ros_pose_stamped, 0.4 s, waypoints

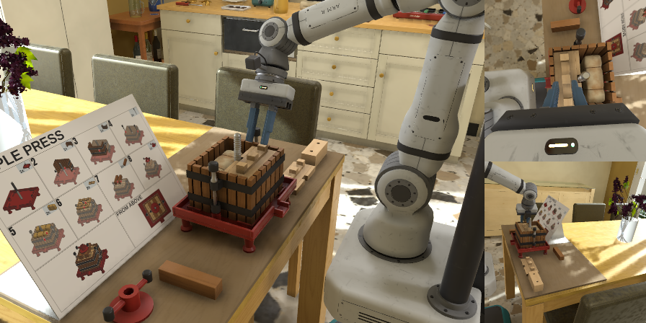R 367 107 217, -1 48 -88, 100 0 -1, 25. Camera -9 914 625, 40 -79 -46, -89 -46 0
pose: {position: {x: 0.3675, y: 0.1068, z: 0.2169}, orientation: {x: -0.687, y: -0.684, z: -0.170, w: 0.176}}
gripper: {position: 0.0247}

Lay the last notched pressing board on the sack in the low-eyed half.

pose: {position: {x: 0.3559, y: -0.0544, z: 0.2285}, orientation: {x: -0.669, y: -0.663, z: -0.236, w: 0.239}}
gripper: {position: 0.0357}
